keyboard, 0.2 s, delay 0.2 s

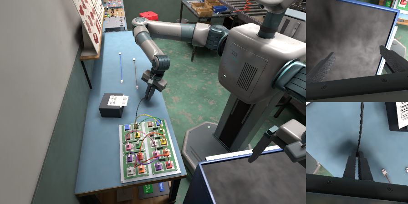R -36 678 731, -27 96 10, -81 -28 52, 8. L 308 446 170, 0 100 0, -47 0 88, 128. Base. Camera 1509, -1 70 72, 100 1 0

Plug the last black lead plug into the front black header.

R> a4 r8 s34 k3 q4 x8
